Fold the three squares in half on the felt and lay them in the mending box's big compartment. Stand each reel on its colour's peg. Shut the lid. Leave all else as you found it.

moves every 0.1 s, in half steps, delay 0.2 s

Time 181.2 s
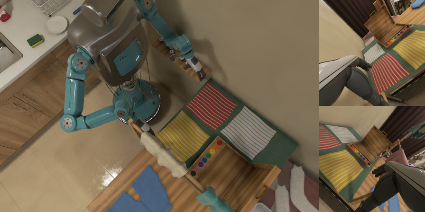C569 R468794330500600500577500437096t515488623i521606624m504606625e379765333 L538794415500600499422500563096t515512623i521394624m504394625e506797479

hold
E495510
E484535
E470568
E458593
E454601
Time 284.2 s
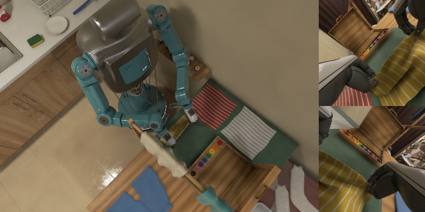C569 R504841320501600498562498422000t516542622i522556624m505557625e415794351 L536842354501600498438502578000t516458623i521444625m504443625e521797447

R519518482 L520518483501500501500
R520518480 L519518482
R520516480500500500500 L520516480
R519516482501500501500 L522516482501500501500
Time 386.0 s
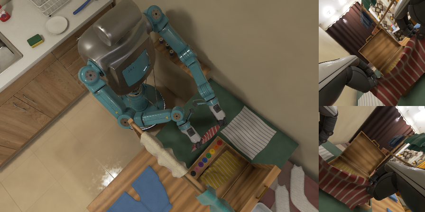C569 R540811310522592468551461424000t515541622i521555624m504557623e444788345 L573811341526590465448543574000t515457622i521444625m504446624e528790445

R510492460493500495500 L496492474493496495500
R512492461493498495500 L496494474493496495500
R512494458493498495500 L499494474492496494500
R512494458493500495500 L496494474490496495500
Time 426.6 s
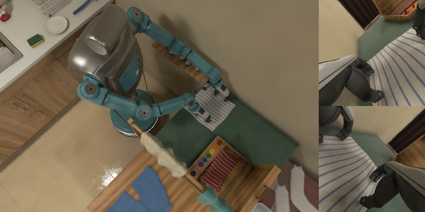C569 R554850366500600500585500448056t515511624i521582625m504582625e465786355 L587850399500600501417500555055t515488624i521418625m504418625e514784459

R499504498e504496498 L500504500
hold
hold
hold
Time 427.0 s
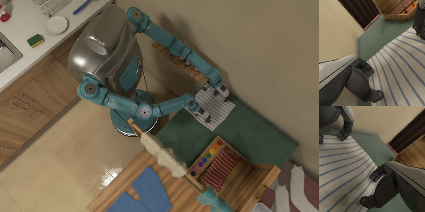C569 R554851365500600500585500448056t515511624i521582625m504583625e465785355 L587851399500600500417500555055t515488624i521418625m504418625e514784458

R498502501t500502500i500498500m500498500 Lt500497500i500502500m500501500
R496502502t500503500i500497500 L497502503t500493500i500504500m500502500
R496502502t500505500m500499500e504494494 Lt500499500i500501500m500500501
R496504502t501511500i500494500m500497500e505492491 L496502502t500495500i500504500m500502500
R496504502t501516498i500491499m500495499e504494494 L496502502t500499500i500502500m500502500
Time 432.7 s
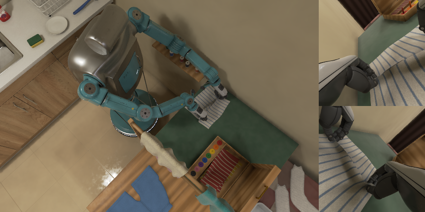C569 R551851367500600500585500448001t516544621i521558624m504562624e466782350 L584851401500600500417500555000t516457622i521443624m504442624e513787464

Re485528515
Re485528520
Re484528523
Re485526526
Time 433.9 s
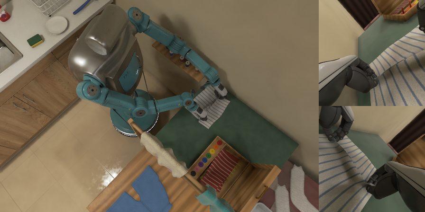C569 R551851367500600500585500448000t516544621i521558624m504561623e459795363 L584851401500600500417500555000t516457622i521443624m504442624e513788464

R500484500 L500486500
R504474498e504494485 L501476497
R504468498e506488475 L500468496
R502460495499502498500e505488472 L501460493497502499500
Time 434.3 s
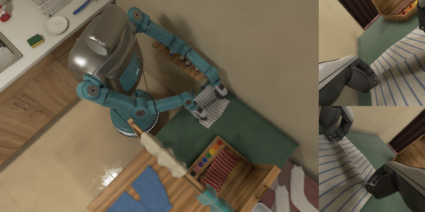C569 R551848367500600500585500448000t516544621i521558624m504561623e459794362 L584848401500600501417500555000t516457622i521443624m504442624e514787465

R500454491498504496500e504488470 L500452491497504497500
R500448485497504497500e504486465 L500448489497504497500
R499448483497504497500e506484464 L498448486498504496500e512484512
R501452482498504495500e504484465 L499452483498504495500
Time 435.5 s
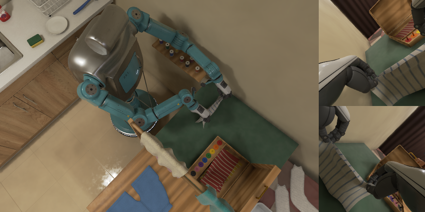C569 R552822354511599492581486444000t516544621i521558624m504561623e459788344 L585821388511599492421513560000t516457622i521443624m504442624e518781466

R512488464493504490500 L512486464493504490500
R513494470495504494500 L514494472494504492500
R512500477496504495500 L512500477t501492497
R511504484498502495500 L511504484497502497500
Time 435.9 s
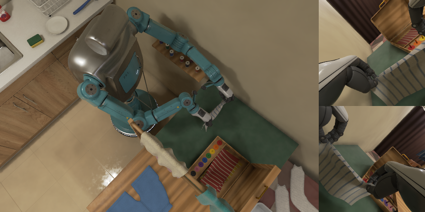C569 R555819346517598487578478441000t516544621i521558624m504561623e459787341 L588819380517598487424522561000t516457622i521443624m504442624e517780460

R509506487498502496500 L509504487496502495500
R505506491 L506504493
R502502499499500498500
hold
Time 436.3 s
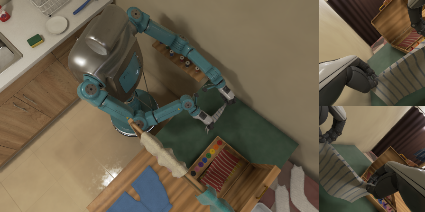C569 R557819344519597485577476441000t516544621i521558624m504561623e459787342 L589819378519597485425524561000t516457622i521443624m504442624e517779457

hold
hold
hold
hold
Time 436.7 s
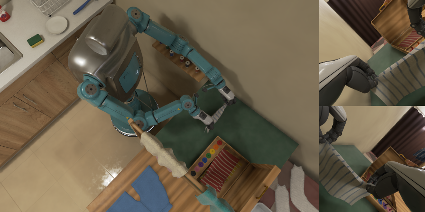C569 R557820344520597485577476441000t516544621i521558624m504561623e459787341 L589819378519597485425524561000t516458622i521443624m504442624e517779457

hold
R498506501 L498506501500502500500
R499512503500502500500 L497514503
R495516504 L495516504500502500500
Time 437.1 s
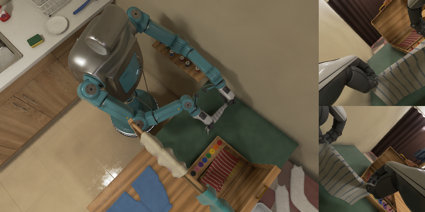C569 R557820344519597485577476441000t516544621i521558624m504561623e459788342 L589820378519597484425524562000t516458622i521443624m504442624e517779457

R493514508500502500500 L494516505500502500500
R487514510501502502500 L487516510501502502500
R481516517 L481516517
R475516522501500502500 L475516522501500502500
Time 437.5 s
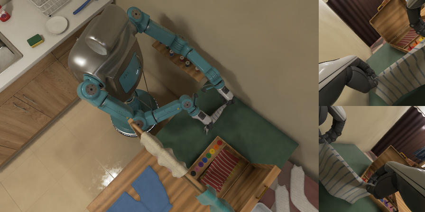C569 R554824346518597485576476440000t516544621i521558624m504561623e458789343 L587824380518597485426524563000t516458622i521443624m504442624e516781459

R470516522501500502500 L470518522501500502500
R470520522 L469520525503500503500
R471524524503500501500e484516498 L469524525
R471528524502500504500 L470528522
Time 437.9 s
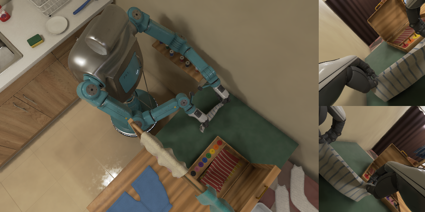C569 R548828351518597486576477439000t516544621i521558624m504561623e454794343 L581828385517598486426522563000t516458622i521443624m504442624e514787467

R472528521502500504500 L472528521501500502500
R473528519 L475526518502500504500i499507498
R477526517503500503500 L477526517
R481524515 L478526514503500503500
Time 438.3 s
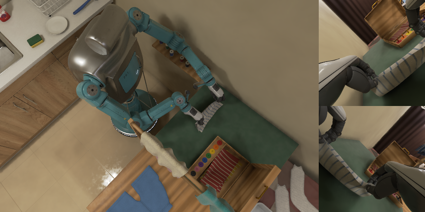C569 R543833355516598487577479439000t516544621i521558624m504561623e450797343 L575833389516598487425521563000t516458622i521444624m504442624e512791473

R482524513502500504500 L481526515503500503500t501491497
R482524513502500504500 L483524512502500504500
R483526512 L483526512502500504500i500507497
R485526511501500502500 L484524509t501490496i500508497
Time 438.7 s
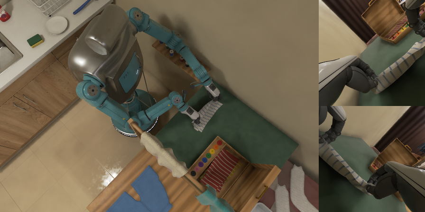C569 R539838358514598489577482439000t516544621i521558624m504561623e448800344 L571838392514598488425518564000t516458623i521444624m504442624e509794476

R484526509 L484526509m501503499
R485526511503500501500 L487526510501500502500
R486526508 L487526510
R488526508501500502500 L488526508501500502500
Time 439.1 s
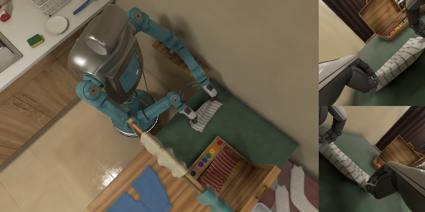C569 R535844361513599490577484439000t516544621i521558624m504561623e445803345 L567844394512599489425516564000t516458623i522444624m505442624e507797478

R490526507 L490524507e497504508
R495514504 L494516505
hold
R500500500
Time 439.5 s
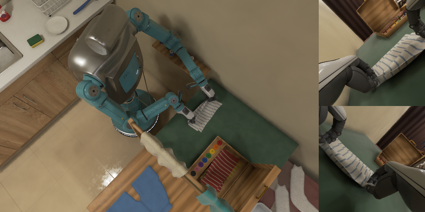C569 R533848362512599490577484439000t516544621i521558624m504561623e443804346 L566848396512599489425516564000t516458623i522444624m505442624e506798480

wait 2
Lt501491497i499507498
Lt500497499i499504499m500501500
R498500501t500504498i500495498m500499500 L498500501t500508501i499496500m500496501
R498498501t500497501i500499500m500500501 Lt500511502i500493501m499495502
Rt499489503i500504501m500503502 Lt500512502i500492501
Rt499486503i500506501 L500498500t500506501i500496501
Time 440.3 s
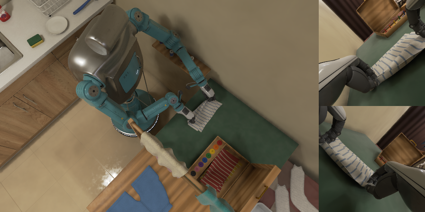C569 R533848362512599490577484439000t516544621i521558624m504561624e443804346 L565848396512599489425516564005t515461623i521443624m505440624e506798480

Rt499488502i500506501 Li500499500m500499500
hold
hold
hold
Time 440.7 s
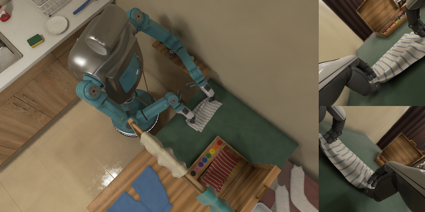C569 R533848362512599490577484439018t515531624i521563625m504564625e443804346 L565848396512599489425516564017t515470624i521437625m504437626e506798480

Rt500495500i500505500m500505500 Lt500504500i500496500m500496500
R501498502m500506500
Ri500505500 L500498500t500504500i500496500m500496500
R500496500501500502500t500496500i500505500m500505500 L500496500503500501500t500504500i500496500m500496500
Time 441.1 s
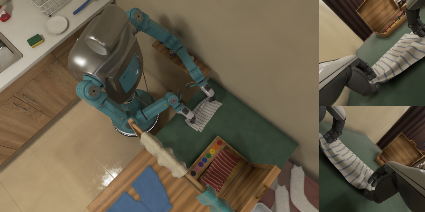C569 R533848362512599490577484439026t515526624i521567625m504568625e443804346 L565848396512599489425516564023t515472624i521434625m504434626e506798480

R499494498t500496500i500504500m500504500 L499494498503500503500t500504500i500496500
R501492497503500503500t500495500i500505500m500505500e506492493 L500492496t500505500i500495500m500495500
R501492497t500496500e507492492 L501492497501500502500i500497500m500497500
R504490498501500502500t501495500i500505500m500504500 L501490497502500504500t500505500i500495500m500495500
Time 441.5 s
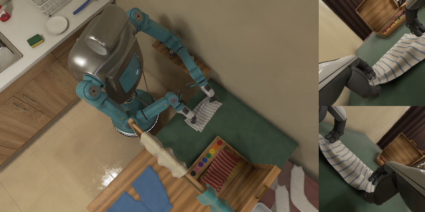C569 R533847362511599492578486438038t515521624i521574625m504574625e444804346 L565847395511599491425514564034t515477624i521429625m504429626e507797479

R504490498502500504500 L502488495503500503500
R508486494504502505500 L505486491503500503500
R512484488504502505500 L508484488504500505500
R517480484504502505500t500499500 L514480483505500506500
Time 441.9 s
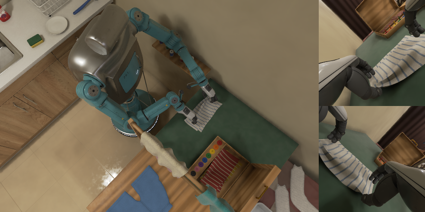C569 R534844361508599494577490438045t515517624i521577625m504577625e446802345 L566844394508599493424511564041t515481624i521425625m504425626e508796478

R514482487504502505500 L513482481504500505500
R507490492
hold
R500500500
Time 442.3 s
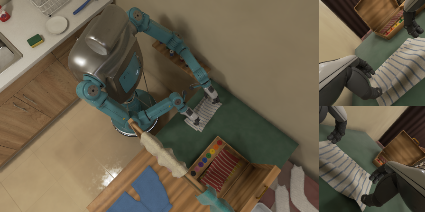C569 R537841359506600496577493437046t515516624i521578625m504577625e448800345 L568841391506600496424507565042t515481624i521425625m504425626e511793473

hold
hold
R521504484496500495500t500502500i500498500m500498500 L515504489497500497500t500497500i500502500m500503500
R540508467492500493500t500505500i500496500m500495500 L529508481492500493500t500496500m500502500
R545510462491500491500m500495500 L531510477491500489500t500491499i500505499m500503499
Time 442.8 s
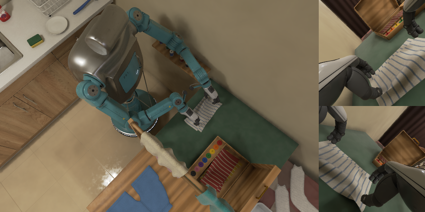C569 R537841358506600495577492437046t515516624i521578625m504577625e449799345 L568842391506600495424508565042t515481624i521425625m504425626e511793472

R539510469492500488500t500507500i500494500m500495500 L527510481491500489500t500495500i500504500m500505500
R528510479492500486500t500504500i500491500m500495500 L520510487491500489500t500496500i500504500m500505500
R518510486491500489500t500503500i500496500m500495500 L513512490491500489500t500497500i500503500m500505500
R507514492494500492500t500503500i500496500m500495500 L505514496494500492500i500504500m500504500
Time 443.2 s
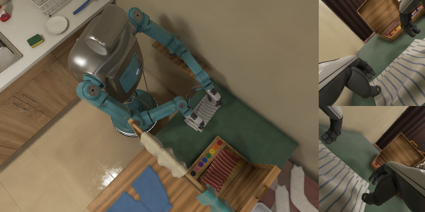C569 R547844350514598488576481438032t515523624i521570625m504570625e452797346 L575844386514598488425518564029t515474624i521430625m504431625e510793468

R502516499496500495500t500503500i500498500 L500516500498500495500t500499500i500501500m500501500
R498518501497500497500t500504500 L500516500498500496500t500495499i500503499m500502499
R499518503t500502500m500499500 L500518500497500497500t500499500i500501500m500501500
R498516501499500498500t500507499i500496499m500497499 L498516501t500498500i500501500
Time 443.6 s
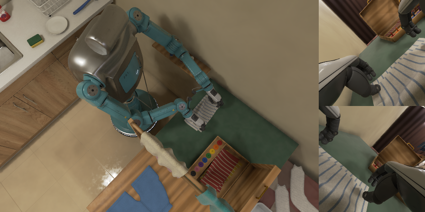C569 R548847349518597484575476438024t516526624i521566625m504565625e451798347 L576847386518597485426524563023t515472624i521433625m504434625e508795467

R500512500498500496500t500501500i501500500m500499500 L498510501499500498500t500494498i500504499m500503499
Rt500505499i500497500m500499500 L500504500499500498500t500501500i500500501m501500500
Rt499498501i500501501m500502501 Li500500501m500499500
hold
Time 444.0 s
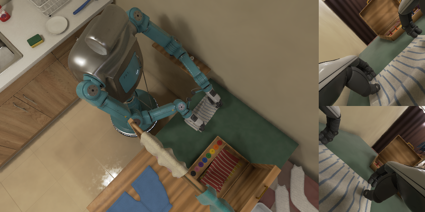C569 R548849349520597483575474439019t516530624i521564625m504564625e451799348 L576849386519597483426526563016t516467623i521436625m504436625e507796467

Rm500501500
Rt500497500 Lt500502501
Lt500502501
R502502499 L502500499t500502501
R504502498t499497501 L504502498t500503501
R505500498 L505502498
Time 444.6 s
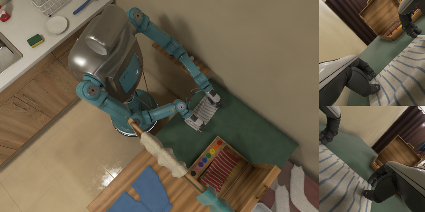C569 R548849349520597483575474439021t515529624i521565626m504565625e451799348 L576849385520597483426526563022t515471624i521434626m504434625e507796467

R507502497 L507502497
R508502494 L509504496
R510504493 L511504495
R512504492t501500500 L514504496
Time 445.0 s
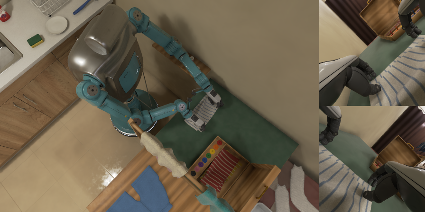C569 R549849348520597484575474439023t514527625i521565626m504565625e452798348 L577849385519597483426526563024t515473625i521434626m504434625e508795465

R514504492 L515504495t499500499
R516504491t501501500 L515504493t499499499
R516504493t502501499 L516504493
R516504491 L516502493
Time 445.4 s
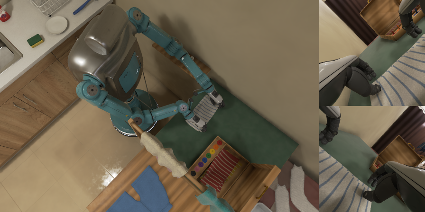C569 R552849347520597484575474439023t514527625i521565626m504565625e454796349 L580849384519597483426526563023t515473624i521434626m504434625e509792462

Rt502501500 L510502493
Rt501501500
R502502499 Lt500499500
R502502499
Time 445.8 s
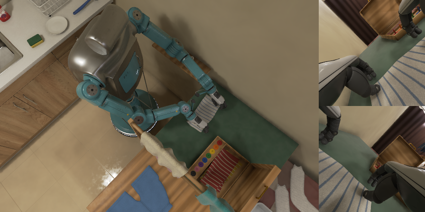C569 R554849346520597484575474439022t516528624i521565626m504565625e456795350 L582849382519597483426525563023t515472624i521434626m504434625e510791459

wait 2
R500494500501500502500 L501494502t500500501
R498484501 L499484503501500502500
R496478502503500503500t499500500 L496478502503500503500
R494480505503500503500t499499500i500502500m500501500e500494485 L495478502503500503500t500501500
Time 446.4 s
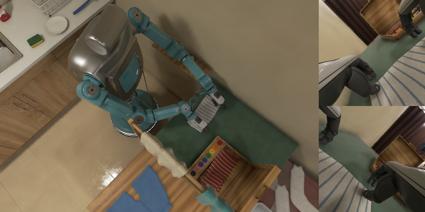C569 R554848346519597484575475439021t516528624i521565626m504565625e456795350 L582848383519597484426525563022t515472625i521434626m504434625e510791460

R490482507504500505500m500502500e498496486 L490482507504500505500i500499500m500499501
R483484512506502508500 L483486512506500508500i500500499m500500501
R476484520507502510500t500498500i500502500m500502500 L475488518507500510500t501502500i500498500m500498500
R469486525506502508500i500501500m500501500 L467490524506500508500t501500500i500499500m500500499
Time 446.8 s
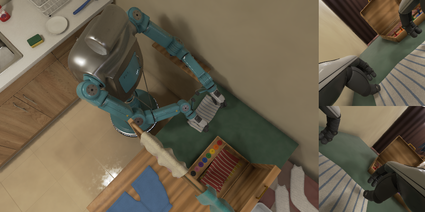C569 R552844347516598487575479438024t515528624i521566626m504566625e455794347 L580844384516598487426521563023t515472625i521434626m504434626e511790463

R466490526506502508500t500497500i500502500m500502500 L464492527508500507500t500503499i500497500m500497499
R468492525506502508500t500499500i500501500m500501500 L464496527509500509500t500500499i500499500m500499500e503504536
R471496524506502508500t500497500i500502500m500503500 L469498523506500508500t500503500i500497500m500497500
R474500520505502506500t500499500i500501500m500501500 L471500519504502505500i500498500
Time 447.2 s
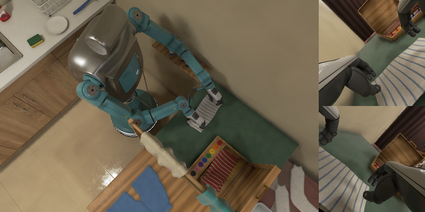C569 R544841354509599492575487436028t515525624i521568626m504568625e452797346 L572842390509599492424512564027t515474624i521432625m504432625e511792471

R478502519504502505500t500497500i500503500m500502500 L475504518502502505500t500504500i500497500m500497500
R477504517t500499500i500501500 L477506517502502505500t500501500i500499500m500499500
R479506516503500503500t500497500i500502500m500502500 L479510516504502505500t500503500i500498500m500498500
R478508514504502505500m500502500 L481512515503502503500t500502500
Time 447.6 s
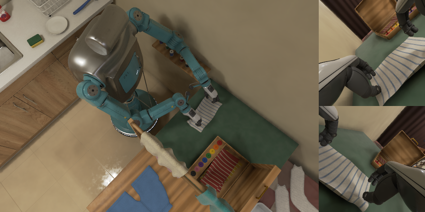C569 R539842358506600495575492434032t515523624i521571626m504571625e450799347 L566843394506600495425508565033t515477624i521429625m504429625e510794477

R485508511 L487510510
Ri500501500 L493504503501500502500
hold
hold
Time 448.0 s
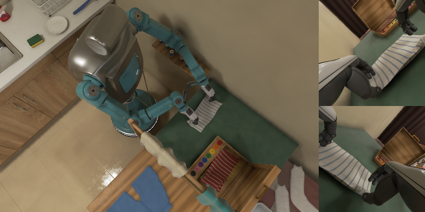C569 R536843360504600497575495434036t515521624i521572626m504572625e449801347 L563844397504600496425506566036t515479624i521428625m504428625e509795479

hold
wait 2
R502498499
hold
hold
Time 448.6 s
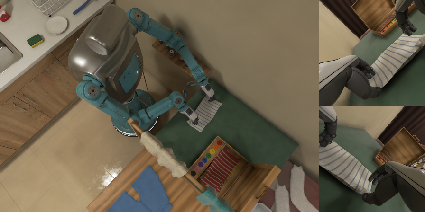C569 R536843360504600497575495434036t515521624i521572626m504572625e449801347 L563844396504600496425505566036t515479624i521428625m504428625e509795479

hold
hold
Le488514492
Le478522486
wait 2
